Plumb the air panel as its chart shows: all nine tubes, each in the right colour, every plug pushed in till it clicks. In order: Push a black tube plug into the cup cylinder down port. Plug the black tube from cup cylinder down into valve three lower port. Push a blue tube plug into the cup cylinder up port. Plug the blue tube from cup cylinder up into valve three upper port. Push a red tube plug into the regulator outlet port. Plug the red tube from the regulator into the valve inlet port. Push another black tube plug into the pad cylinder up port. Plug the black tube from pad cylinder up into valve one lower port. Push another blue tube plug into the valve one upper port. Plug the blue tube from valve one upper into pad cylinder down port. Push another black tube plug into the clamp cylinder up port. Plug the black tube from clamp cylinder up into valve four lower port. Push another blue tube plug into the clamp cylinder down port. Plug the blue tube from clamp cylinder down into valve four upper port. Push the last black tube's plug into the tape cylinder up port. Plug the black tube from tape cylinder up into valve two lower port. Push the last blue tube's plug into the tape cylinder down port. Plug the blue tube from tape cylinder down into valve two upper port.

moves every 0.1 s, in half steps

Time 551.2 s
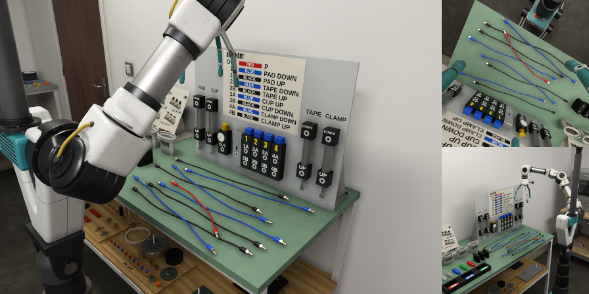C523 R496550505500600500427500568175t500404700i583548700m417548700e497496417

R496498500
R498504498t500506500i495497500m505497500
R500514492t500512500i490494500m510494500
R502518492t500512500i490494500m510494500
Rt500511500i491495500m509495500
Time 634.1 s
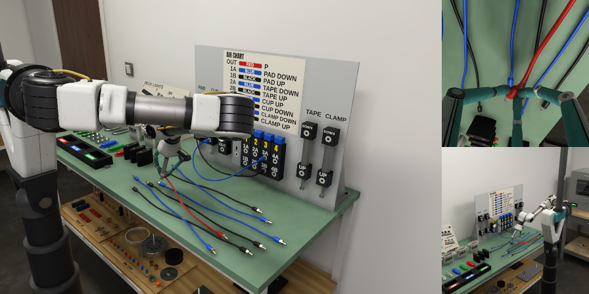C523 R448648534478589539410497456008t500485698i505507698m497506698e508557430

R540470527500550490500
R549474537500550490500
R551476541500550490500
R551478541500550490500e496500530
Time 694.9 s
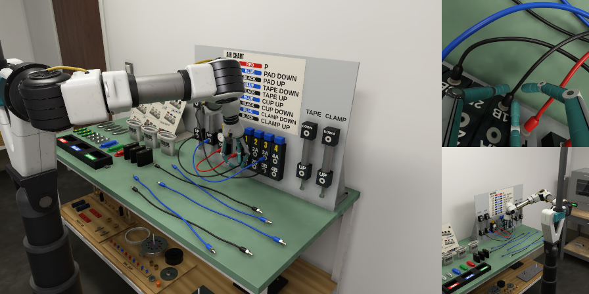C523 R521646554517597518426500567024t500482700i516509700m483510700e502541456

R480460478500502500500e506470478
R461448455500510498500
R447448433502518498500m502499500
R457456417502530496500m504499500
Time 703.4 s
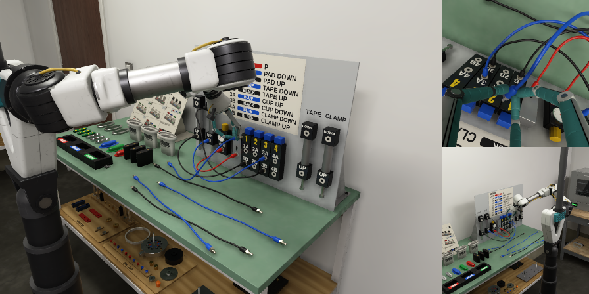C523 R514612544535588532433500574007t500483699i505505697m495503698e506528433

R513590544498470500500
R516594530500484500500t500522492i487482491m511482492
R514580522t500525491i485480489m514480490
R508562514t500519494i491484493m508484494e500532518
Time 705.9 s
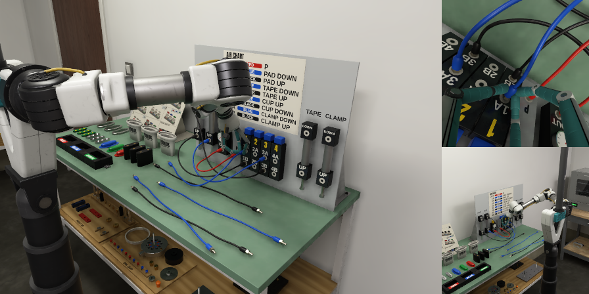C523 R522632556530588538422500563007t500482699i505503697m496502698e506539443

hold
R500498502t500514496i491489495m507490496
R496498498t500501500i500500501m501500500
Rt500499500i501500500m499500500
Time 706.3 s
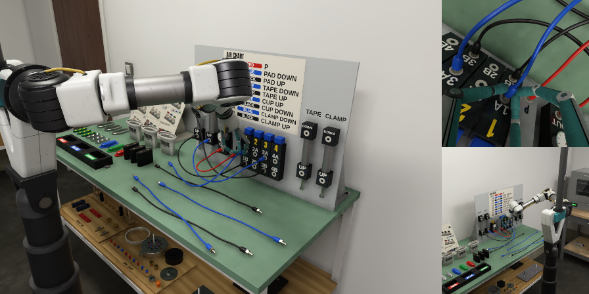C523 R522633556531587538422500563009t500480699i506504698m495503699e506539443

R494496498t500499500i501500500m498501500
R494496498t500499500i502500499m498501500
R494496496t500498500i502501500m497501500
R494498494494502504500t500495499i510505500m491505500
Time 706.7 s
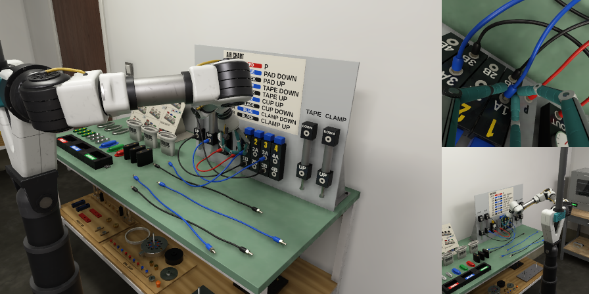C523 R522632556531587538422500563014t500478699i508505698m492504698e506539442

R490498492484506514500t500495500i510505501m489506501
R488496490474508522500t500498500i508504501
R486496490468510528500t500502501
R484498490470508524500t500504500i498499501m504498500e483482548
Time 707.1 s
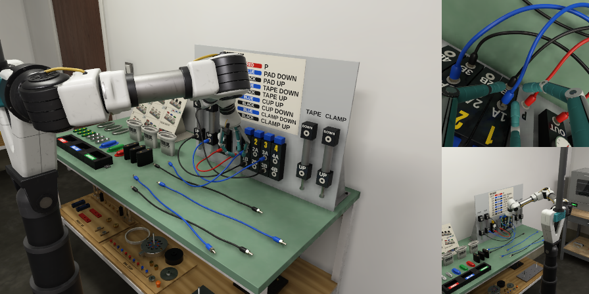C523 R520633553521595524425500566030t500476700i518510699m482510699e504537447

R486498490t500505500m504498500e488488534
Rt500505500i497498500m504498500
R498496496t500505500i496497500m504498500
Rt500505500i496497500m504498500
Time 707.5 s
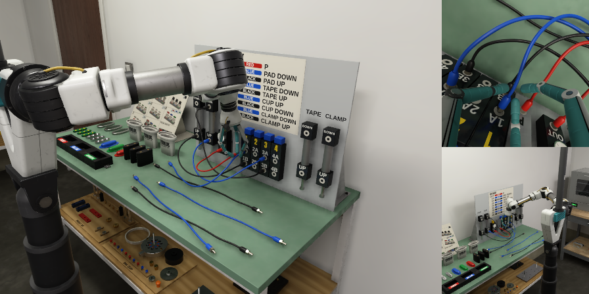C523 R519633552517597518426500567018t500482699i513507699m488507699e503535451

R502498498t500505500i496498500m504498500
R500498500t500505500i496498500m504498500
Rt500505500i496498500m504498500
Rt500505500i496498500m504497500
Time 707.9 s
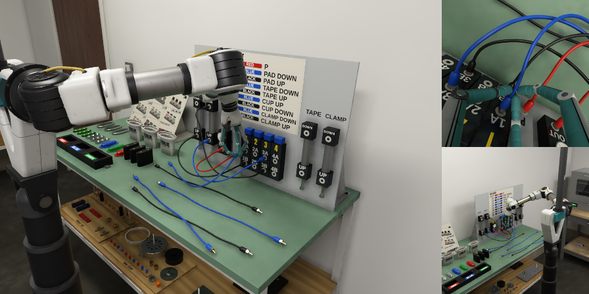C523 R519633552517597518426501567008t500488700i509505700m493505700e503535451

R498496502t500505500i496498500m504497500
R500496502t500506500i495497500m505497500
R500492504t500507499i495497499m505496499
R502492506t500503499i493496499m506495499
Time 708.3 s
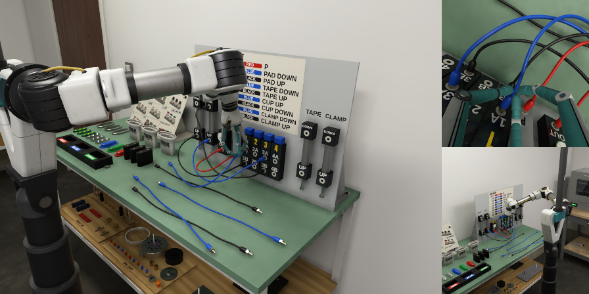C523 R519633552517597518426501567006t500489701i508505701m494505701e503535451

R506492510500500500500i497498499m507495499
R508494512t500511496i489493495m510493495
R510494514t500527489i471483484m528483484
R510494514t500540480i456474471m542474470
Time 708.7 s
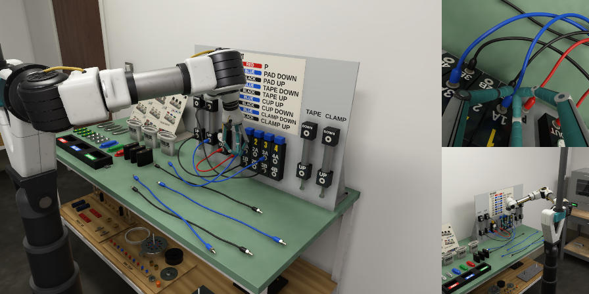C523 R520633553516597517426500567001t500490700i504505700m498504700e502535453

R512494514t500544477i453471466m547470465
R512494516
R512494518
R512494518t500542478
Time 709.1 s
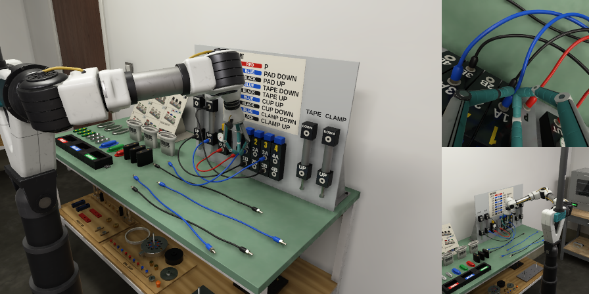C523 R521633554516597517426501567000t500491699i504505699m498504699e502536454

R512494518
R510494514
R506496510
R502496504
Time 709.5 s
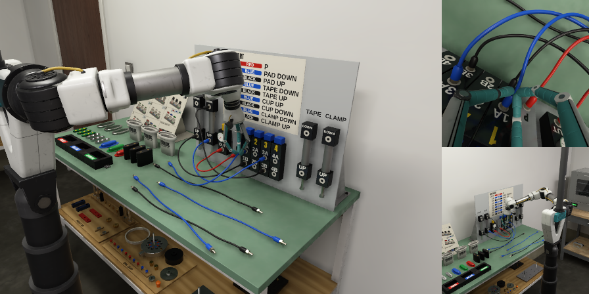C523 R521633554516597517426501567000t500491699i504505699m498504699e502536455

R498496500
R496496500
hold
R498496502
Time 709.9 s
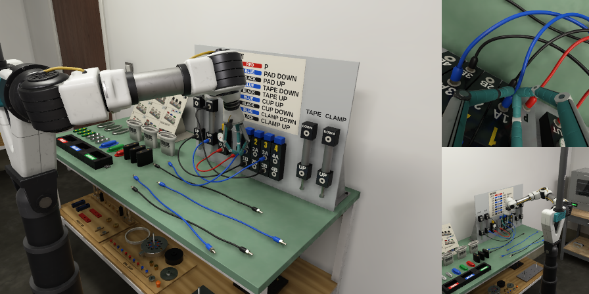C523 R521633554516597517426500567000t500491699i504505699m498504700e502536453

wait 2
Rt500538481i457473471m542473470
Rt500521491i476484486m522484486
Rt500500498i501498497m497499497
Rt500493500i510503500m488504500
Rt500492501i511504501m486504501
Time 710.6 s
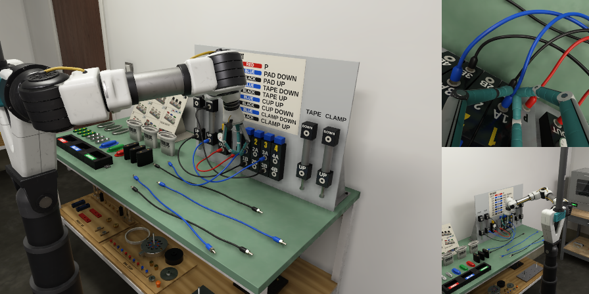C523 R521633554516597518426500567006t500488699i507506698m495505698e502536453

Rt500493501i511504502m486504502
R496498498500500500500t500498501i503501501m491502501
R496498498t500501500i499500500m499500500
R492488492t500497500i502502500m496503500
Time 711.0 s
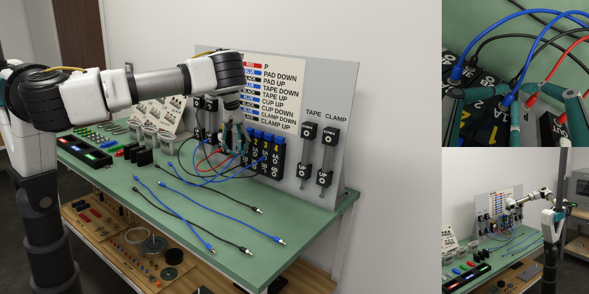C523 R521632554517597518426500567023t500483700i516509700m483509700e502536453

R482470482m496503500e504480480
R461456459502496500500m497502500e511470452
R437454433504488500500m501500500e517466422
R413468413504478502500e521476400
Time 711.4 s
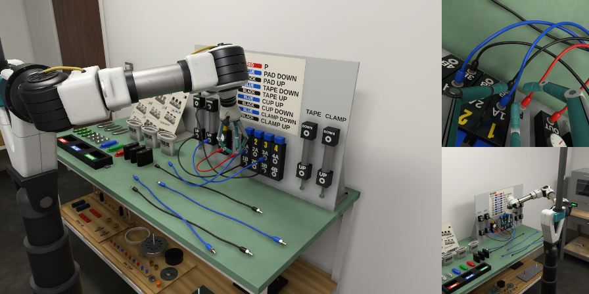C523 R516627549516597519424500565031t500479700i518511700m480511700e504531446

R397484407506468502500e520492390
R385500428508460504500e515502412
R373514462510456504500
R368526502510454504500
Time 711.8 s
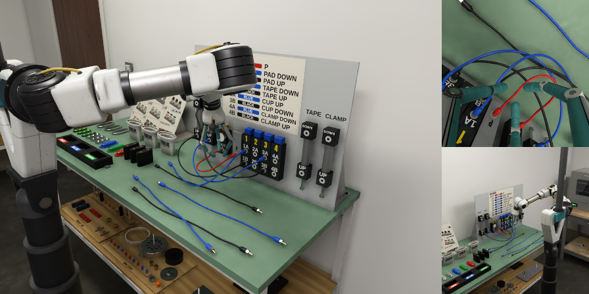C523 R498626537511596527413496549030t500479700i518511700m481511700e507530431

R368536536510454502500
R373540558510454502500
R377542566510454504500e493534566
R379542568510454504500e489530570
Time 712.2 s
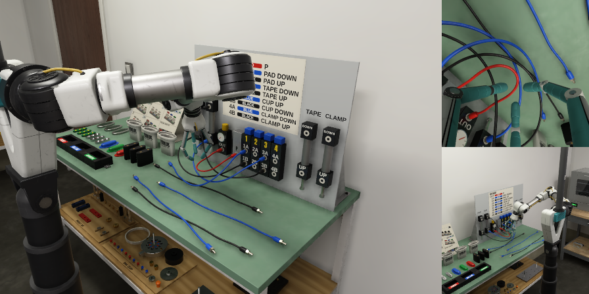C523 R477633544502594533403493524030t500479700i518511700m481511700e506535439

R379542568512454504500e487532570
R379542568512454502500
R379542568512456502500
R379542568512456502500
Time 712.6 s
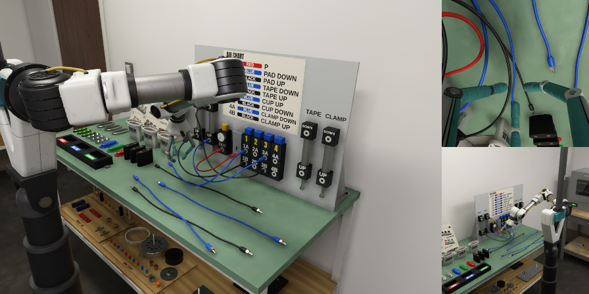C523 R459639554492592538400491501030t500479700i518511700m481511700e503541453

R379542568512456504500
R391542578512454504500e461536585
R411542591512454502500
R454540607512458502500
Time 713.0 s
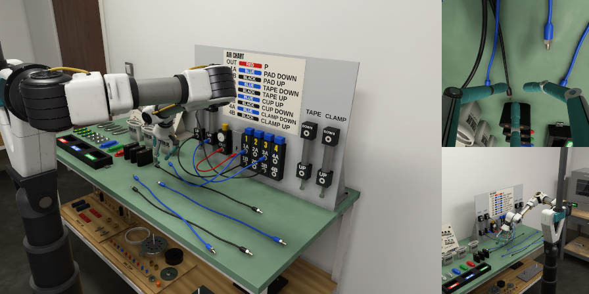C523 R439646567480590540404490474030t500479700i518511700m481511700e496547468

R504532614510464502500
R544522607508474502500
R559512589
R547506559504492500500
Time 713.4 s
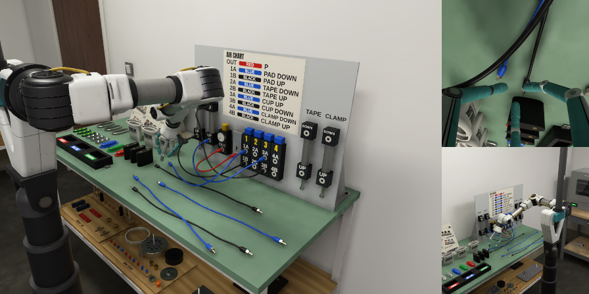C523 R440652587471587539411491455030t500479700i518511700m481511700e489551479

R526502532
hold
hold
hold
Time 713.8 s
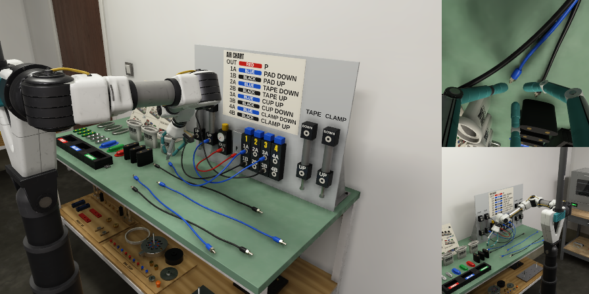C523 R444652591471587539412491453030t500479700i518511700m481511700e488553480

hold
R496526500e492516510
R494552502t500499500e486530514
R492564502t500499499
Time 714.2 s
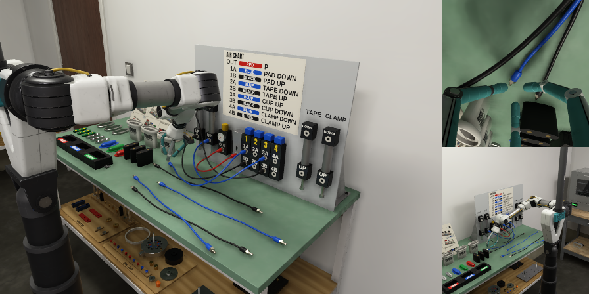C523 R444656591471587540412492453030t500479700i518511700m481511700e487554481

R494554502t500503500i497498500m503498500
R496534500t500505500i495497500m504497500
R496522498i495497500m504497500
R496516498t500505500i495497500m505497500
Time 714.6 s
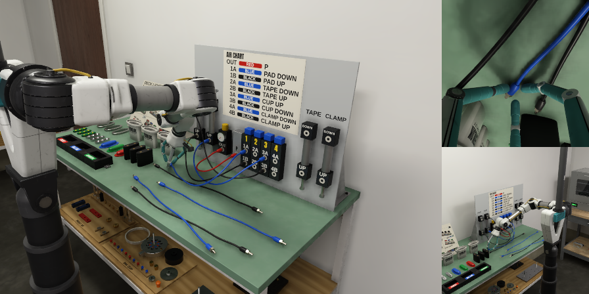C523 R444663591471587539412492453022t500482700i515509700m485509700e485559482

R496514498t500505500i495497500m505498500
Rt500500499i501499500m505498500
Rt500499499m505497500
R496508500m505497500
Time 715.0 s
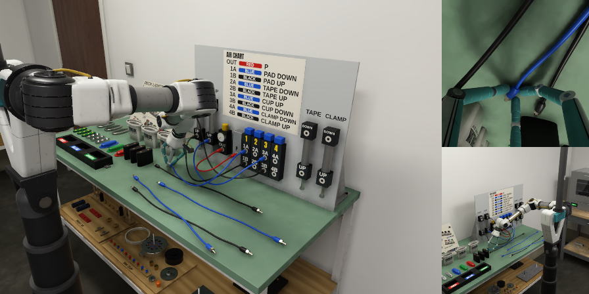C523 R444664591471587540412492453014t500483699i509508698m491506700e485560482

Rt500505499i497496500m505496498
Rt500515495i486489494m516490492
R498504500t500524491i476483488m526484485
R498496500t500525490i474482486m528482484
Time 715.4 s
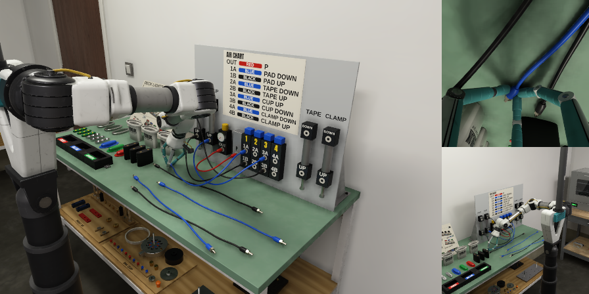C523 R444665591471587540412492453008t500485698i505507697m496506698e485560482

R496486498
R496474498m525482486
R496462500t500517494i484487492m516487491
R496450500t500518494i483486491m517486490
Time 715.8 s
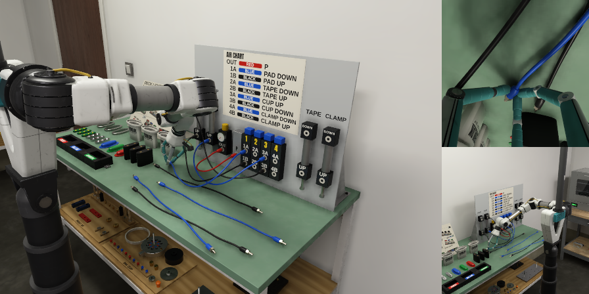C523 R443661591471587540412492453007t500485698i505507698m496506698e486558482

R498446500t500520493i480485490m520484489e508468496
R498458500t500523492i477483488m523483487
R498476500t500524491i476482487m524482486
hold
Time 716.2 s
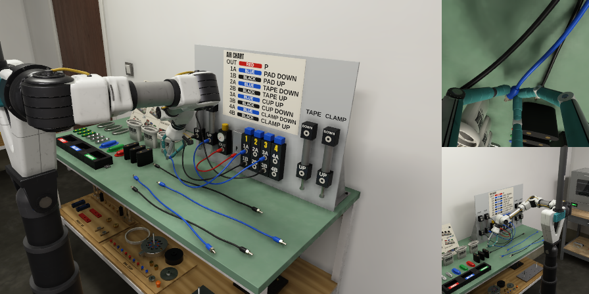C523 R443655591471587540412492454007t500485698i505507697m496506698e487554481

hold
hold
hold
Rt500517495i484487492m516487492
Ri485487492
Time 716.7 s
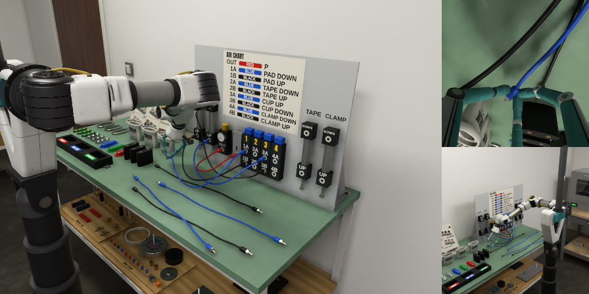C523 R443655591471587540412492454007t500485698i505507698m496506698e487553481

R498500498
hold
hold
R480494480498506498500
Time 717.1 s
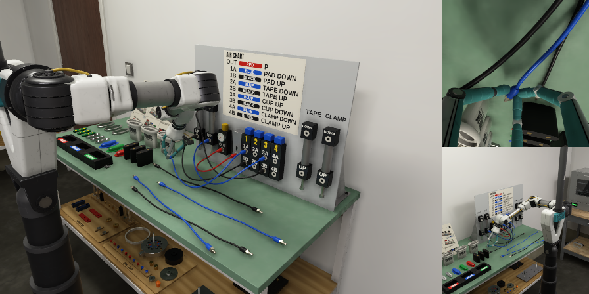C523 R444655591471587540412492454008t500485699i505507698m496506698e487554481

R463486463498514498500
R443476441498526498500
R433466429500538498500
R439446435500544498500
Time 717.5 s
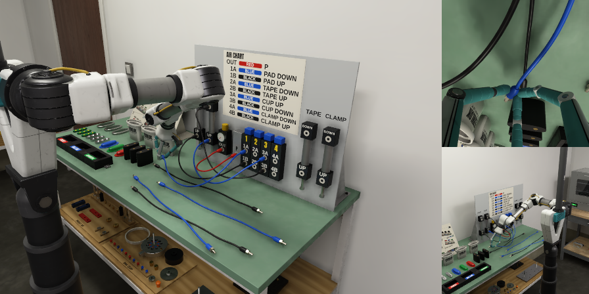C523 R436651582479588543406493468008t500485699i505507698m496506698e490549478

R457424451500548498500
R486406478500550496500t500518493i483486491m517486490
R508402498500550496500t500521492i480485489m520484488e500454498
R522402514500550496500t500523491i477483487m523483487e490446510
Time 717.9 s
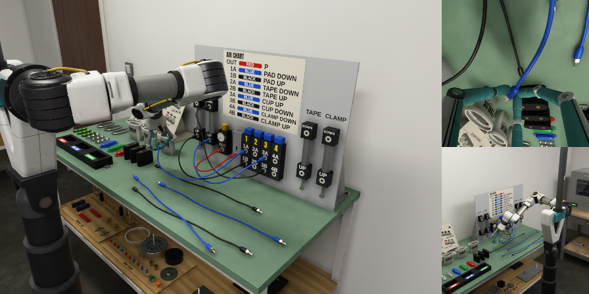C523 R435637578493588547400495496007t500485698i505507698m497506698e492545475

R530402522498550496500t500524491i476482487m525482486
R532402526498550496500t500517494i484487492m516486491
R534404526498550496500m516487492
R534404528500550496500
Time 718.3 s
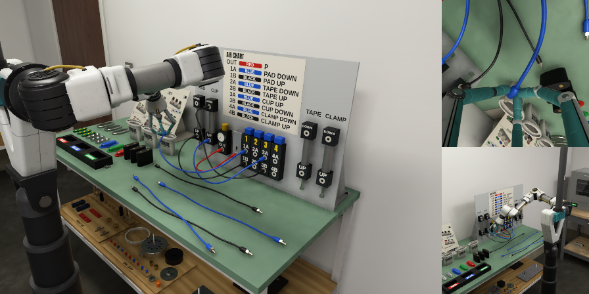C523 R442621582508588546403497524008t500485698i505507698m497506698e489535477

R534404528500550496500
R534404528500550496500e464440527
R536404529498550496500e460442529
R543406535498548494500e456446531
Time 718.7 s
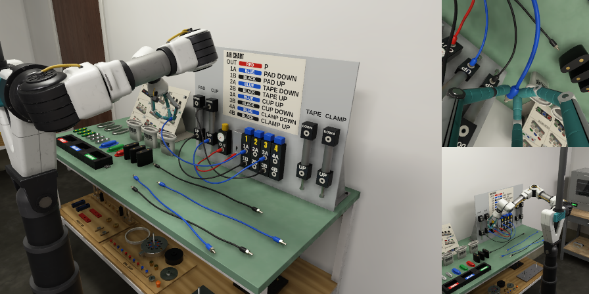C523 R448607586521588542412498548008t500485698i505507698m497506698e484526481

R551414545498546496500e456460533
R559436555500534496500e462478533
R561462561e470498530
R555488555500508498500e480512524
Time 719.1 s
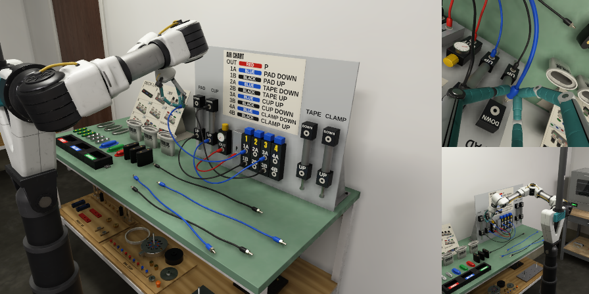C523 R460595595531588536424500565008t500485698i505507698m497506698e477521487

R543500545
R524504528
hold
hold
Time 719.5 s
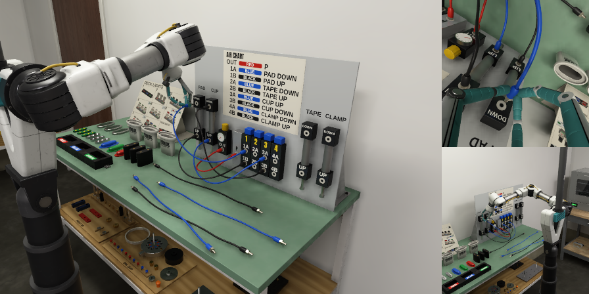C523 R465596600531588536425500566008t500485698i505507698m497506698e476523489

hold
hold
R504498508500502500500
R510498516498504500500
R514498520
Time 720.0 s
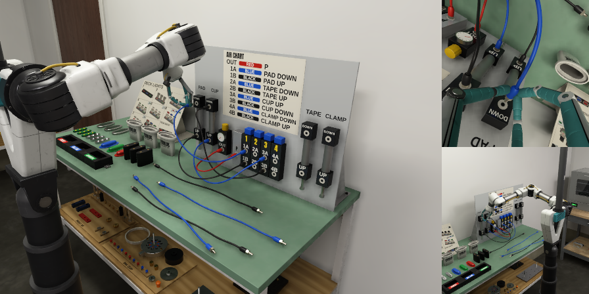C523 R465596601532588536425500566008t500485698i505507698m497506698e475523490

R510498518
R508498514500502500500
R510496512
R510496512
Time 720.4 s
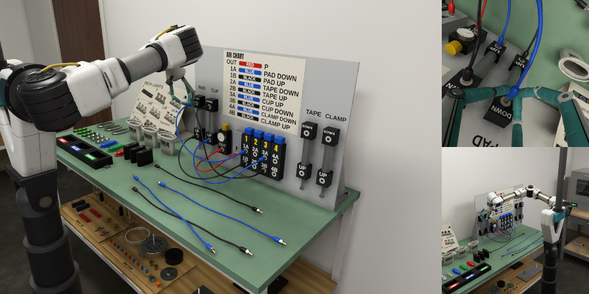C523 R468596604532588534426500568008t500485698i505507698m497506698e473524491

R508498512
R506498510i481486490m517486490
Rt500520493i478485488m519484489
Rt500523492i475484487m522483487
